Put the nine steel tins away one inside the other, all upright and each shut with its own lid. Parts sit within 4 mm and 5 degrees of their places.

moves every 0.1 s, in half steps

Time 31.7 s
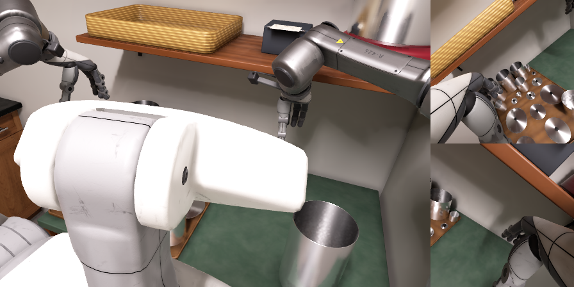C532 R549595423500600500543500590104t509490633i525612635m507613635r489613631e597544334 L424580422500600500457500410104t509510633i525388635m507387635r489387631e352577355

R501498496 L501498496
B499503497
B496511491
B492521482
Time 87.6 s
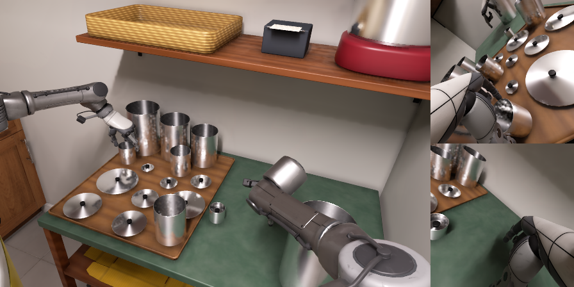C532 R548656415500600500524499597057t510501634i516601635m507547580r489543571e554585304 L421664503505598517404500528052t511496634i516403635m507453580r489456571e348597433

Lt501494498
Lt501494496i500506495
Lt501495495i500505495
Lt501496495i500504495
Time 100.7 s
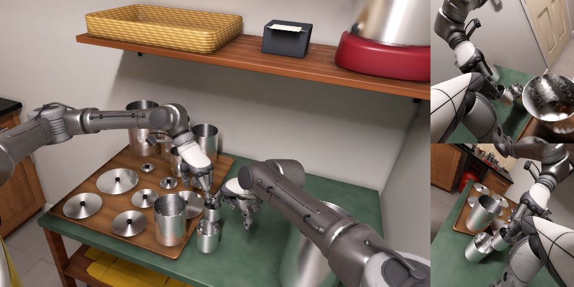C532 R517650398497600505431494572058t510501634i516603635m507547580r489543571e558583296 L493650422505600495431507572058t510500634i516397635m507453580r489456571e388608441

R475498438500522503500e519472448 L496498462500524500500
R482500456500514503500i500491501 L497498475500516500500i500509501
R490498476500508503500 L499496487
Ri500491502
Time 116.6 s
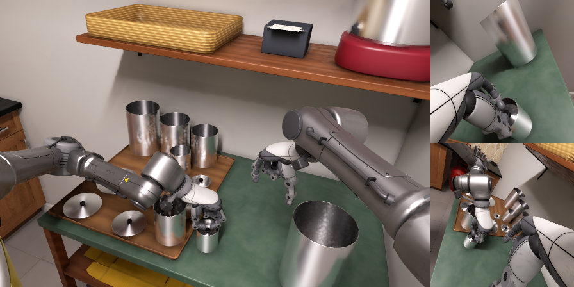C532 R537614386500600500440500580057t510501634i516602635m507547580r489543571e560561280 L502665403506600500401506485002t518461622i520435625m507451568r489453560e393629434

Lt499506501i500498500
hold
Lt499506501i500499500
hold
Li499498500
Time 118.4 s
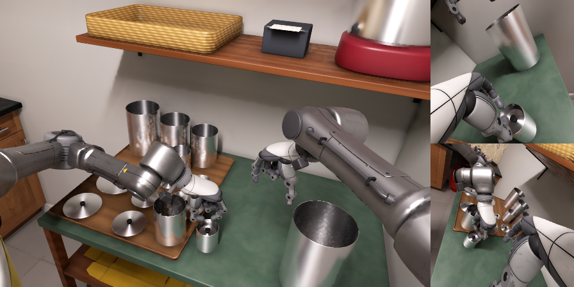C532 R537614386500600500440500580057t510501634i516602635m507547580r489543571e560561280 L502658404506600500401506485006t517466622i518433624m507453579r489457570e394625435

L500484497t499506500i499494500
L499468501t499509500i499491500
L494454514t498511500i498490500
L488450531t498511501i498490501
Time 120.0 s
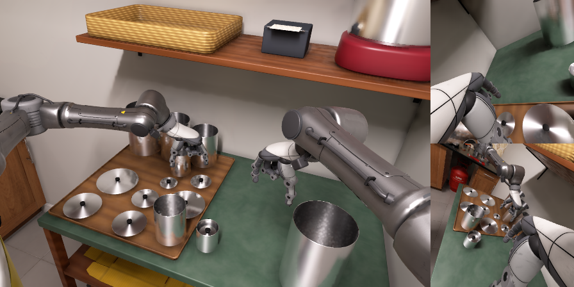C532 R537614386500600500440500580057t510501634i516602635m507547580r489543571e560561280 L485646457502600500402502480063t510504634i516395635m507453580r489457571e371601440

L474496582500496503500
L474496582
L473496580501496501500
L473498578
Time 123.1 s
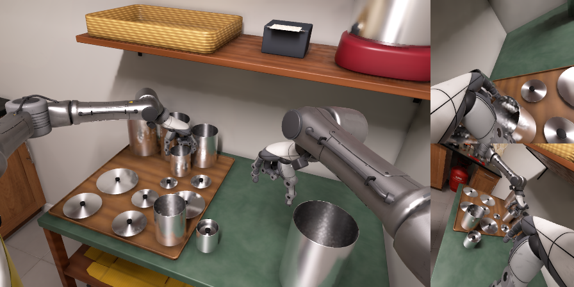C532 R537614386500600500440500580057t510501634i516602635m507547580r489543571e560561280 L475658489500600500403500476051t511496634i516405634m507453580r489457571e374602441

Li500505501
Lt500488501i501514501m500500497r500499498
Lt501480500i502522499r500500497
Lt501477499i502523498m500500496r500500497
Lt501477499m500500497r500500497
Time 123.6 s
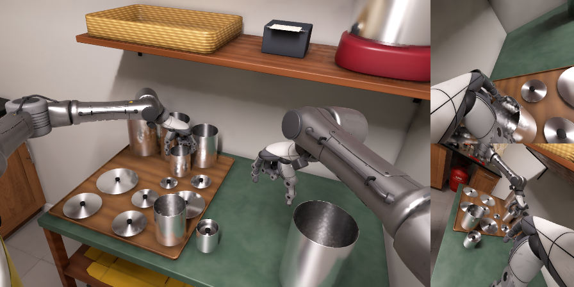C532 R537614386500600500440500580057t510501634i516602635m507547580r489543571e560561280 L475658489500600500403500476049t511495634i517407635m507453577r489457568e374602441

Lt501477499m500500497r500500497
Lt501477499m500500497r500500497
Lt501477499m500500497r500499497
L499494496t501477499m500500497r500499497
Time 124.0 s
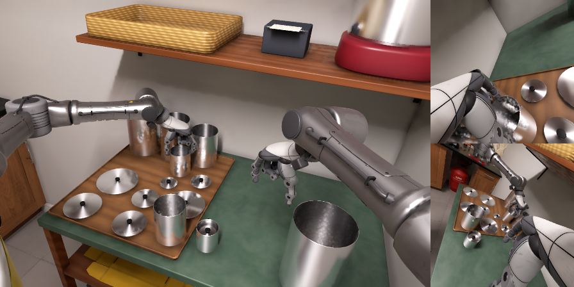C532 R537614386500600500440500580057t510501634i516602635m507547580r489543571e560561280 L475658489500600500403500476048t511495634i517407635m507453573r489456564e374602441

L500480494t501477499m500500497r500499497
L503462492t501477499m500500497
L514454472501496501500t501477499m500499498r500499498
L529458446501492501500t501477499m500499498
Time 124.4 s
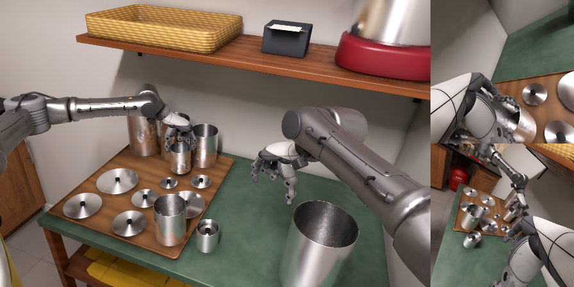C532 R537614386500600500440500580057t510501634i516602635m507547580r489543571e560561280 L476653487500600500403500475049t511495634i517407635m507453569r489455561e373600441

L542462422500490500500t501477499m500499499r500498499
L549466410500488500500t501477499m500499499
L553472403500486500500t501477499
L554476401500486500500t501477499
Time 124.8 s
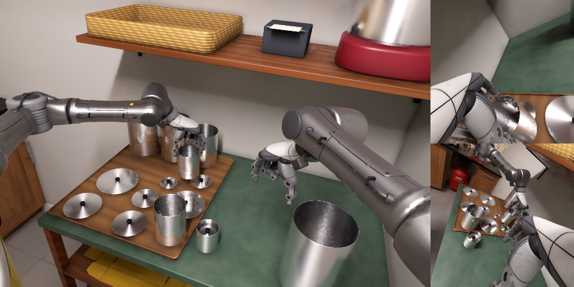C532 R537614386500600500440500580057t510501634i516602635m507547580r489543571e560561280 L486646470499600501406500467049t511495634i517407635m507452568r489453560e375600441

L556484400499486499500t501477499
L557496399499486499500t501477499
L556510397500486500500t501477499
L554516401500486500500t501477499
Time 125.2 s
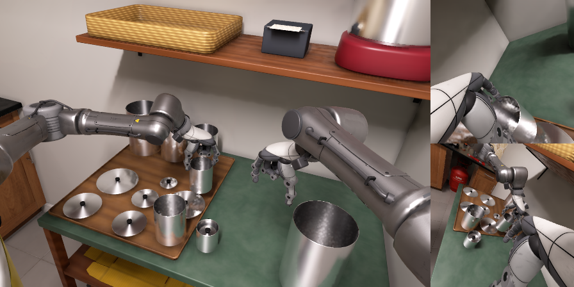C532 R537614386500600500440500580057t510501634i516602635m507547580r489543571e560561280 L497646449500600500410500457049t511495634i517407635m507451568r489453560e385607441

L553524403500486500500t501477499e578542491
L553528406500486500500t501477499e579542486
L546530415500488500500t501477499
L537530430500490500500t501477499
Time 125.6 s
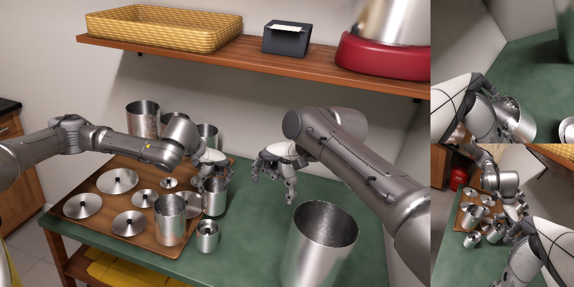C532 R537614386500600500440500580057t510501634i516602635m507547580r489543571e560561280 L508651430500600500415500448049t511495634i517407635m507451568r489453560e400615439

L523532455t501477499
L510534479t501477499
L500528494t501477499
L496520499t501477499
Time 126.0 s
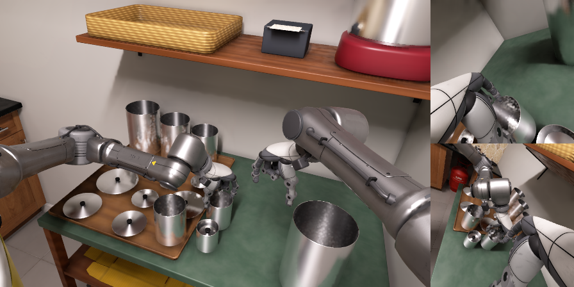C532 R537614386500600500440500580057t510501634i516602635m507547580r489543571e560561280 L511658424500600500416500446049t511495634i517407635m507451568r489453560e405621436

L497508497t501477499
Lt501477499
Lt501477499
Lt501477499
L499500499t501483500i501516499
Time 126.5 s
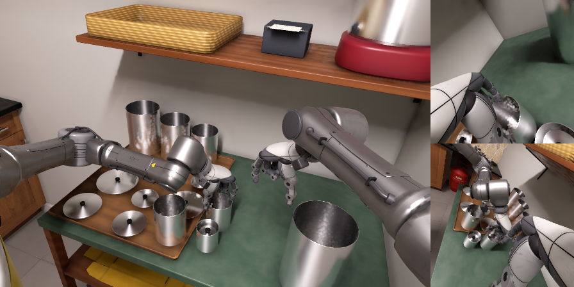C532 R537614386500600500440500580057t510501634i516602635m507547580r489543571e560561280 L511660424500600500416500446051t511496634i517407635m507451568r489453560e404622436

Lt500494500i500506500
Lt500501500i500500501
Li500499501
hold
Lt500501500i500499500
Lt499503500i500498500
Lt499507500i500491500m500501504r500501503
Lt499507500i500490500m500501506r500503507
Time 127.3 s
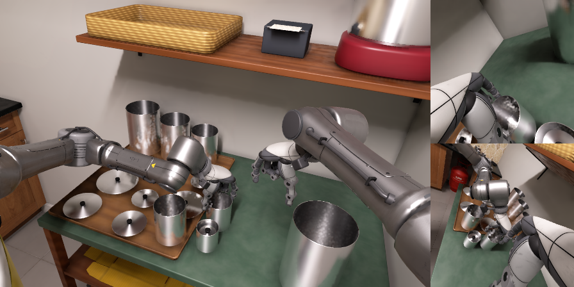C532 R537614386500600500440500580057t510501634i516602635m507547580r489543571e560561280 L511660424500600500416500446058t510501634i516401636m507452569r489453561e404622436

Lt500503500m500500506r500503507
Lm500500507r500502506
Lt500499500m500500506r500501504
Lr500500503
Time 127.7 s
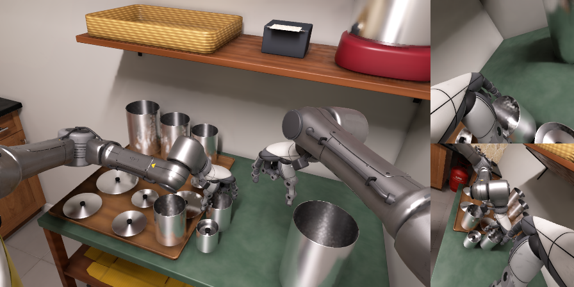C532 R537614386500600500440500580057t510501634i516602635m507547580r489543571e560561280 L511660424500600500416500446064t510504634i516394635m507453578r489457569e404622436

Lm500500502
hold
Rt500501500i500499500 L499496499t500499500i500502500
R497504497 L499480499t501496500i500505500
R493510496 L499460499
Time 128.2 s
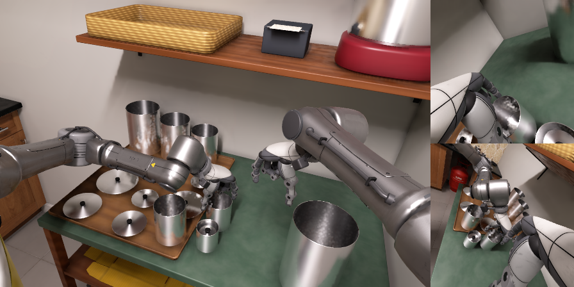C532 R537614386500600500440500580056t511501634i516601635m507547580r489543571e560561280 L511659424500600500416500446061t510502634i516397636m507453580r489456571e404621436

R489516497 L494452497500506500500t500499500i499500500
R487520496 L489456497501514501500t500493501i500507501m500500499
R484526496 L484464496500524500500t500499500i500501500m500500501
R482532496 L482474496500532500500t500497500i501502500m500501500
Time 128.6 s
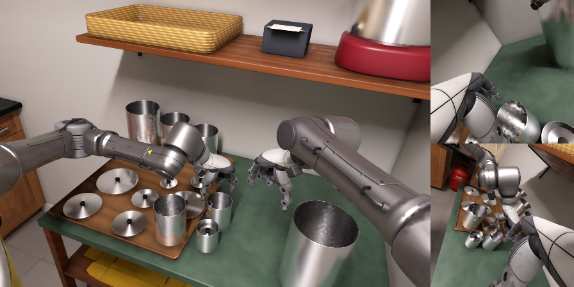C532 R535618386500600500440500580056t511502634i516601635m507547580r489543571e561563280 L509650424500600501411500454053t511497635i516403636m507453579r489456571e402616438

R479538496 L479482496500538500500t500490500i501509500m500500498r500500498e466466514
R477542497 L477484497499540501500t500502500i500498500m499500500r500500501e467466513
R476544496 L477484497499538501500t499504499m500500501r500500501e467470510
R477544494 L477486497499538499500
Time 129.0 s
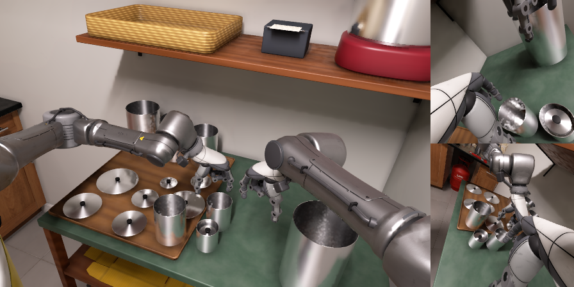C532 R531627385500600500440500580056t511502634i516601635m507547580r489543571e561566281 L505647424499600501402500480053t511497634i516401636m507453580r489456571e395609441

R477544494e501518507 L476490496499538499500
R477546494e500518511 L473494496499538501500
R476544496 L473498496499538501500
R477544494 L476504496499538501500
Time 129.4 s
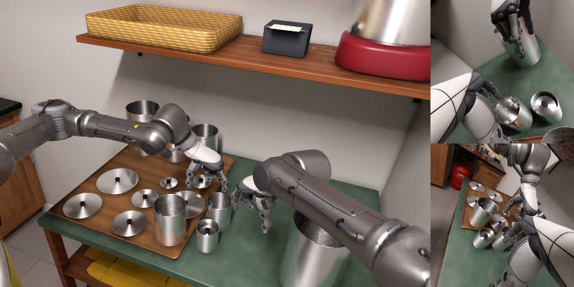C532 R526637385500600500440500580056t511502634i516601635m507547580r489543571e561569282 L500646423500600501400500508056t511499634i516399636m507453580r489456571e389604442

R477544494 L477508494500538500500
R477546494 L479510496500538500500
R476546496 L479514496499538501500
R476544496 L482516496497538500500
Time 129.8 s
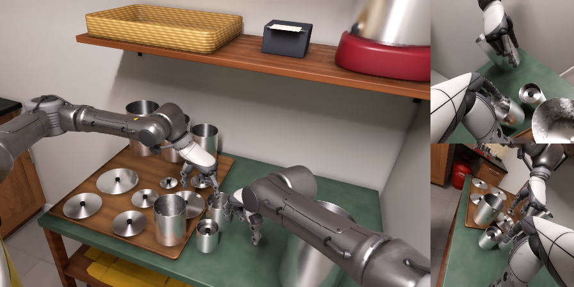C532 R521647384500600500440500580056t511502634i516601635m507547580r489543571e561574284 L496648423500600501406499535056t511499634i516399636m507453580r489456571e385602442

R479540496e499522513 L483516497499538501500
R479538496e497518514 L483518497500540500500
R479532501 L484518496500540500500
R480528506 L484518496499538501500
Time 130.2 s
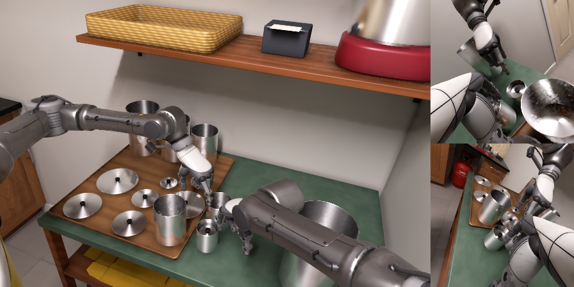C532 R517655385500600500440500580056t511502634i516601635m507547580r489543571e561578286 L492652422500600500420500560056t511499634i516399636m507453580r489456571e386602442

R482518510 L487516493500536500500
R483514511 L490518490500534500500
R486508511 L494520486501528501500
R490504510 L502520479500520503500
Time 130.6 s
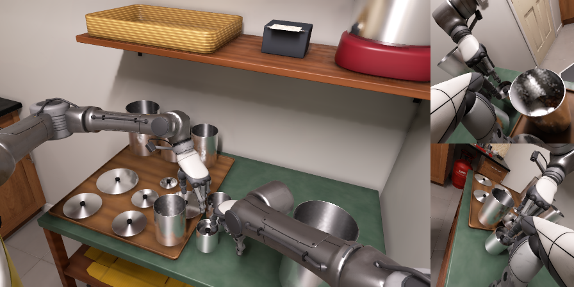C532 R514659388500600500440500580056t511502634i516601635m507547580r489543571e560581290 L490657421501600500437500578056t511499634i516399636m507453580r489456571e389605442

R494502506 L509516475
R494502503 L510508476
L509502483
R497498497 L503500492
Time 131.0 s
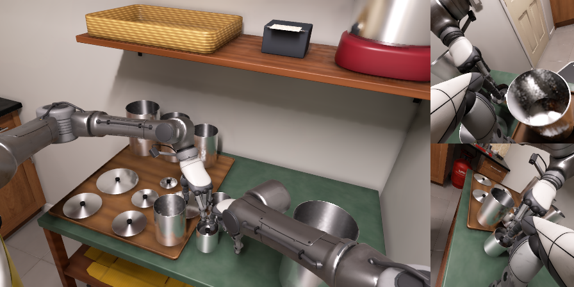C532 R513659389500600500440500580056t511502634i516601635m507547580r489543571e559582292 L492659417499600500440500580056t511499634i516399636m507453580r489456571e392607441

L500498497501500499500
L499498499
R500500497 L499500499
R499508496 L499508499
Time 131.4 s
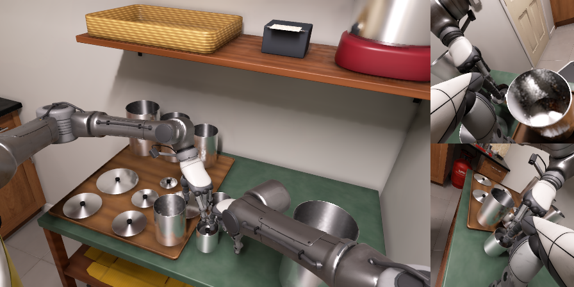C532 R513659389500600500440500580056t511502634i516601635m507547580r489543571e559582292 L492659417500600500440500580056t511499634i516399636m507453580r489456571e392607441

R497516494 L499514499
R497520494 L497518497
R500516497 L497514497
R503508494 L497508500
